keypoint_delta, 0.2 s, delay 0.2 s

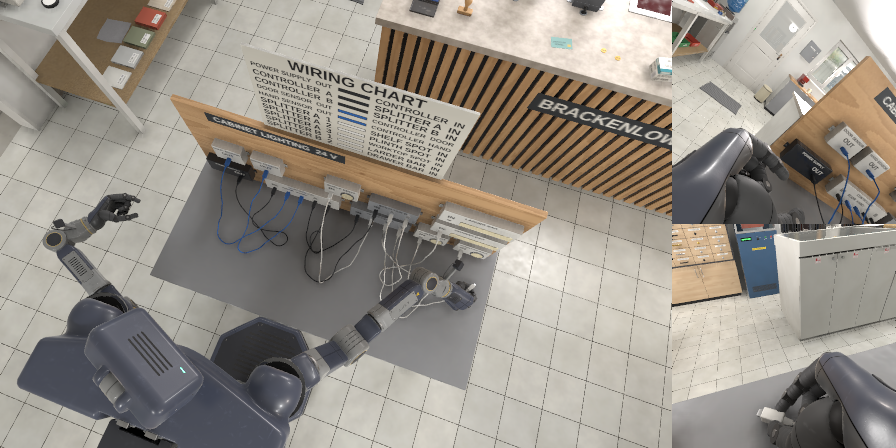R 456 1387 225, 51 77 39, 60 0 -80, 1, tips 16 35 123, 16 58 124, 7 44 67, -10 40 59, -21 40 54. L -632 1221 454, 99 15 1, 1 0 -100, 19, tips 15 -23 124, 15 -71 125, 6 -43 74, -10 -40 66, -21 -39 60. Base. Camera 1402, 0 95 31, 100 0 0

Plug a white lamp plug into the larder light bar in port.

R498441498492499508489499517t500510497i502490497m500501496r499502498l500502497 L500500500500500505500500496t500500500i500500500m500500500r500500499l500500500
